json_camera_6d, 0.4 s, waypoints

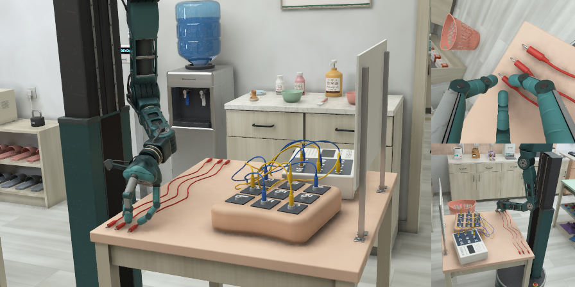R -207 186 1427, -18 93 -31, 33 36 87, 22, tips 0 -19 152, 17 10 153, -17 10 152. Base. Camera 552, -4 -97 -24
{"arm": {"position": [-0.207, 0.186, 1.427], "rotation": [-0.925, -0.057, 0.377, 0.334, 0.355, 0.873], "gripper": 0.022, "thumb": [0.000, -0.019, 0.152], "index": [0.017, 0.010, 0.153], "middle": [-0.017, 0.010, 0.152]}, "base": [0.000, 0.000, 0.000]}

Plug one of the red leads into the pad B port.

{"arm": {"position": [-0.201, 0.200, 1.426], "rotation": [-0.947, -0.042, 0.319, 0.273, 0.417, 0.867], "gripper": 0.021, "thumb": [0.000, -0.019, 0.153], "index": [0.017, 0.010, 0.153], "middle": [-0.017, 0.010, 0.153]}, "base": [0.000, 0.000, 0.000]}
